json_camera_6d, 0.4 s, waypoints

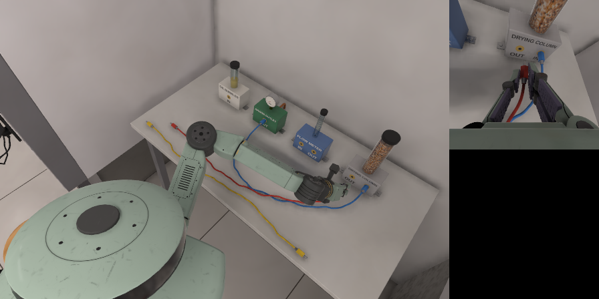R 420 136 1082, 68 6 73, 67 35 -66, 15. Base. Camera 1026, 0 -59 -80
{"arm": {"position": [0.420, 0.136, 1.082], "rotation": [0.294, -0.936, -0.196, 0.668, 0.347, -0.659], "gripper": 0.015}, "base": [0.000, 0.000, 0.000]}

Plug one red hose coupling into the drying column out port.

{"arm": {"position": [0.440, 0.124, 1.110], "rotation": [0.270, -0.943, -0.193, 0.692, 0.329, -0.642], "gripper": 0.000}, "base": [0.000, 0.000, 0.000]}
